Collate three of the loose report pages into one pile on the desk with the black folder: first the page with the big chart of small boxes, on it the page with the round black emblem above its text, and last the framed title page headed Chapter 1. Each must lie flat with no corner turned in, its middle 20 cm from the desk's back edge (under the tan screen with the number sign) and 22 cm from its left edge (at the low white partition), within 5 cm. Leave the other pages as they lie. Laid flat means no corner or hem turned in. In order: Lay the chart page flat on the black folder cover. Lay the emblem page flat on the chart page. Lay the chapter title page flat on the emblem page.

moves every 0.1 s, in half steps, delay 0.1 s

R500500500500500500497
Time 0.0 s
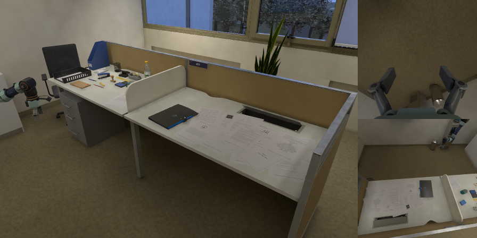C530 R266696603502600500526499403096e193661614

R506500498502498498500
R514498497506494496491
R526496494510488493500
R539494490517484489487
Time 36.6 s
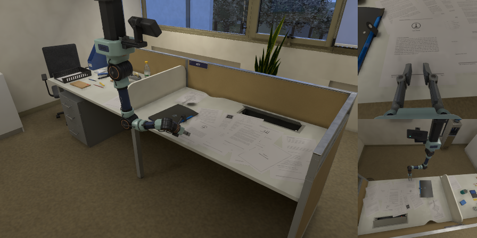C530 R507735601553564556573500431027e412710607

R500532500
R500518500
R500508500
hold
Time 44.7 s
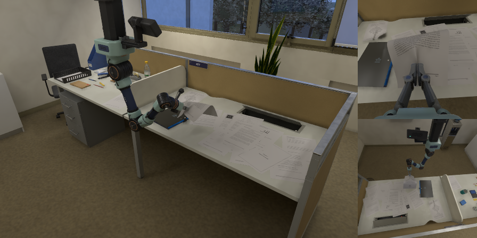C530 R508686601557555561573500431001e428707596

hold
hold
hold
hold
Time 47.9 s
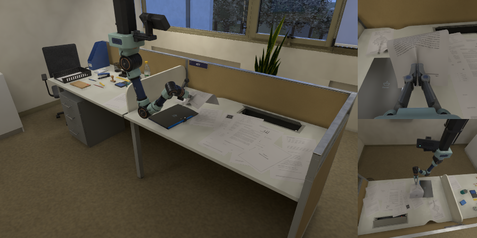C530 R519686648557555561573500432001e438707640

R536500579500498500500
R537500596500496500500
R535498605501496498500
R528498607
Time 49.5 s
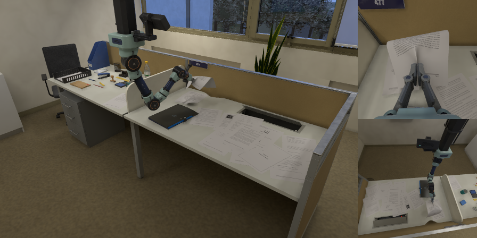C530 R526686733551555566579500439001e445704666

R458510598500496500500
R461536582499496502500
R467560561497498503500
R479582529495498503500
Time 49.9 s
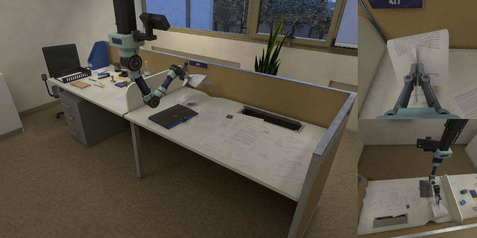C530 R518692753549556566581500441001e442704674

R488588505495500503500
R493584489495500503500
R490578484496500505500
R487570479497500503500
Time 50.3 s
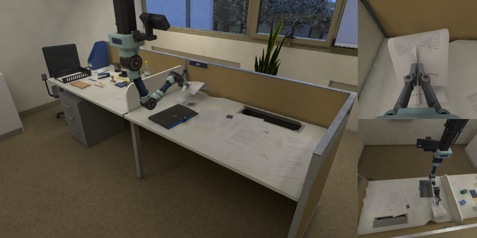C530 R515709753547560565581500441001e436706669

R484566476496500502500
R482562475496500502500
R482560477
R484560476497500503500
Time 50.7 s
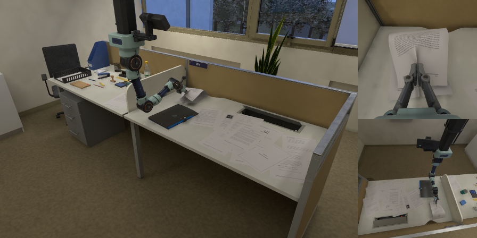C530 R512722748546562563581500441001e430708663

R484558476496500502500
R485550480496500502500
R487542484
R494524492
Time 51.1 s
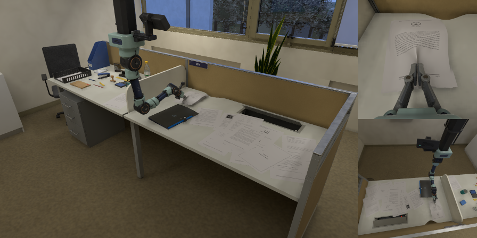C530 R509733744546564562581500441001e425709659

R498508496500500500532
R500500500
hold
hold
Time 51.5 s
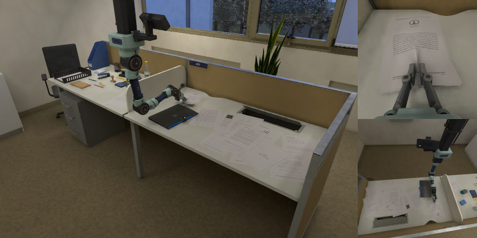C530 R508734744546564562581500441021e425709658

hold
hold
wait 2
R497486495
R492468488
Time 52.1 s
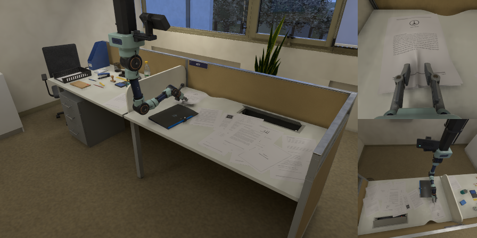C530 R508734744545564562581500441033e425709658

R487448479
R486436473
R494428464
R510430454500502500500
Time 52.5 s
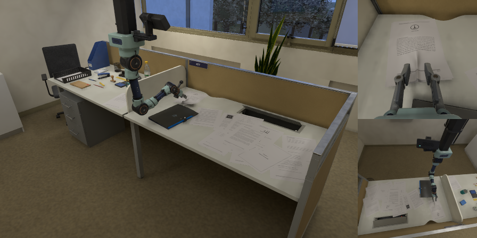C530 R506723739546564562581500441033e423710656

R537450443500506500500
R563468433499508502500
R579486427499510502500
R584496424500510500497
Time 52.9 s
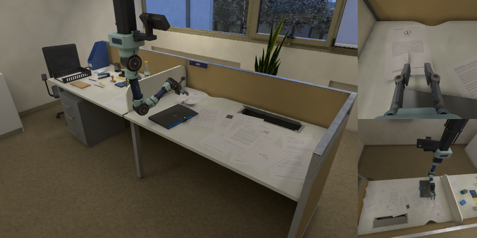C530 R514713727548564560578500438033e427709657

R581500419500512500500
R575500416500512500500
R570500413498510499500
R566500412498510499500
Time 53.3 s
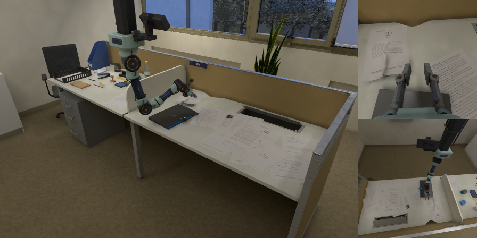C530 R530713710552564557573501432030e434708656

R562500406498510499500
R558500405500510500500
R555502400500512500500
R549500400498512499500
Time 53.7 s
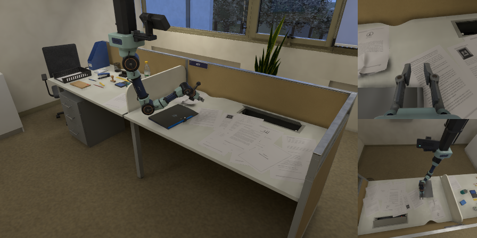C530 R542713690555564553569501428030e441707653

R544500397498510499500
R541498394497510500497
R536500394499510502500
R531500393500510500500
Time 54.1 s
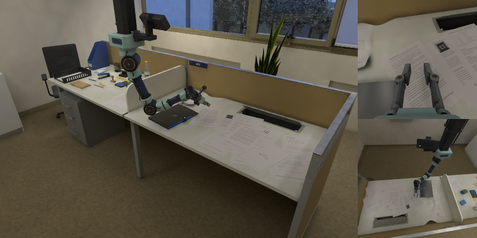C530 R551713668559564549564500423027e447705648

R524500393500510500500
R521500390498510499500
R516500391498510499500
R511500390499510502500
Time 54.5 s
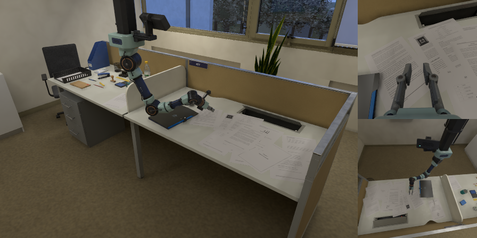C530 R555713646562564546559500419027e451702640

R506500390499510502500
R504500389497510500500
R498502397498508499500
R496500405500508500500
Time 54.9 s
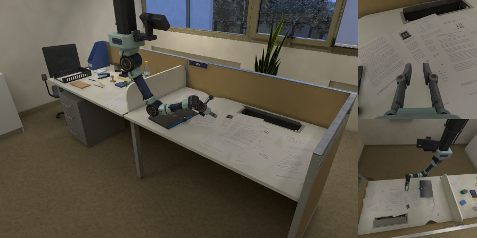C530 R556713623565564541554500416027e454699632

R493500427
R496500452499506502500
R498500477
R499500492
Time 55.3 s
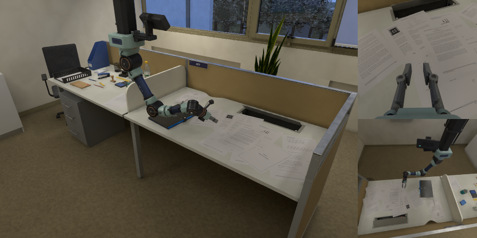C530 R555713610566564539550500414027e455698627

hold
hold
B501499500
B506497500
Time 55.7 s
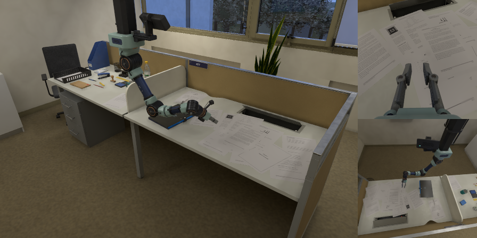C530 R555713609566565538550500413027e455698627

B515494500
B526489500
B537484500
B546480500
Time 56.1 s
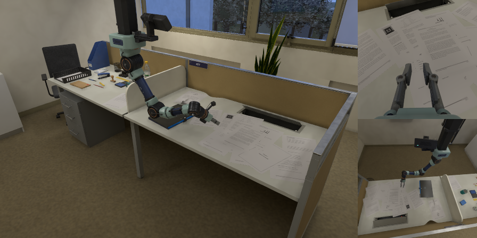C530 R559713600566565538550500413027e459698618

B553478500
B559475500
B563473500
B563473500
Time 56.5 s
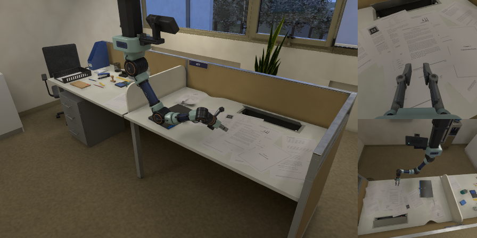C530 R570713577566565538550500413027e470698595

B563473500
B561474499
B556476499
B549479500
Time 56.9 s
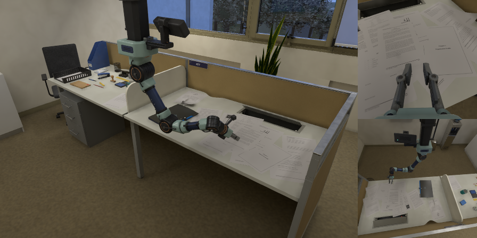C530 R582713551566565538550500413027e482698570

B542482500
B533485500
B523490500
B512495500
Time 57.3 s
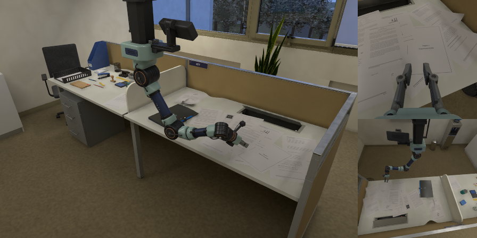C530 R589713537566565538550500413027e489698555

hold
hold
hold
hold
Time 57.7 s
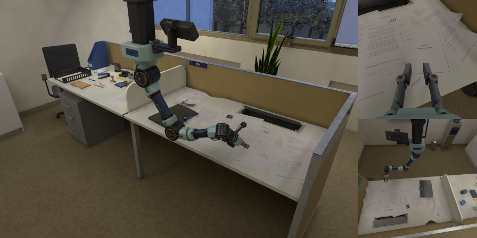C530 R589713537566565538550500413027e489698555

hold
hold
R506514502
R516528506
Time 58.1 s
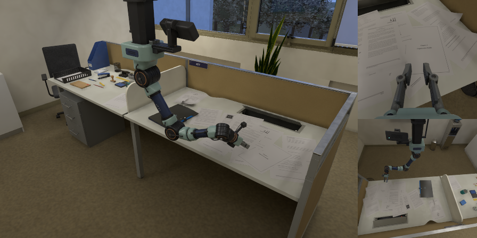C530 R590714537566565538550500413027e490698555

R526548509500498500500
R534560510
R531566510500498500500
R525566508
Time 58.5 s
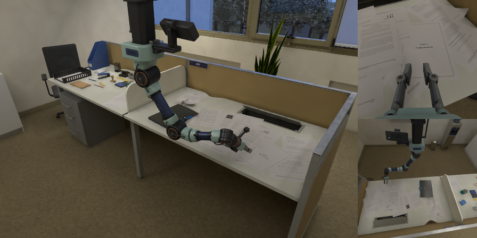C530 R596726538565564540551501414027e493696555

R515558504498500499500
R507552504498500499500
R502544501
R500534500
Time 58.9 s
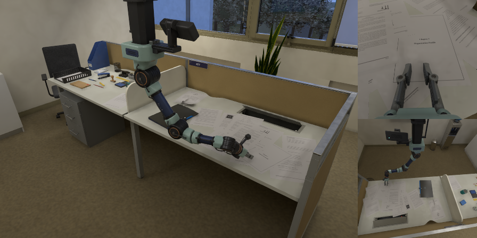C530 R598737539566564540552500414027e494695555

R500518500
hold
R499506502499500502497
R497506500499500502496
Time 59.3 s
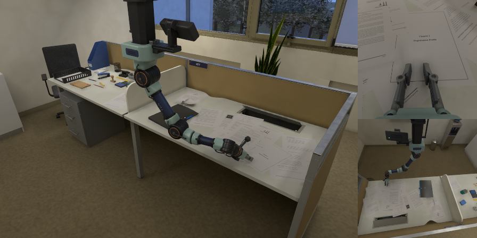C530 R598738539566564539552499414027e494695555

R497506500502500501509
R497506503502500501500
hold
hold
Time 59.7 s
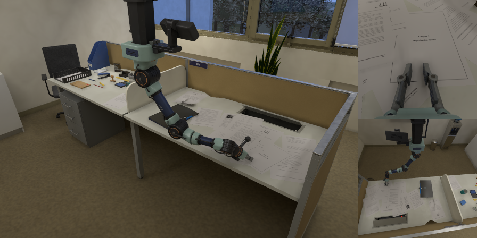C530 R598738539566564539552499414026e494695555

R499506502500500503490
R499506502500500503490
R499506502502500501490
R497506500500500500491
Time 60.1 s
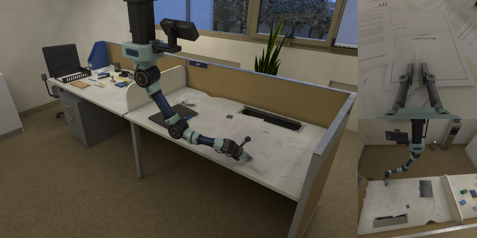C530 R598738539566564540552500414016e494695555

R497506500499500502492
R496508502499500502494
hold
R496508502
